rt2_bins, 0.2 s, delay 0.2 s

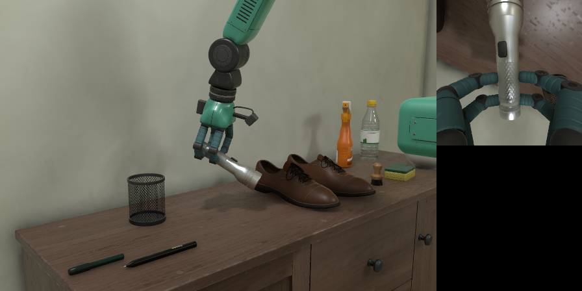R 633 142 120, 26 0 -96, -51 85 -14, 22, tips 18 -20 130, 18 19 130, -18 18 128, -18 -18 128. Camera -152 763 329, 76 -62 -17, -64 -77 -1

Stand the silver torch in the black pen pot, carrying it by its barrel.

0 132 145 147 143 103 133 239 128 128 128 128 128 128 128 128 128 128 128 128
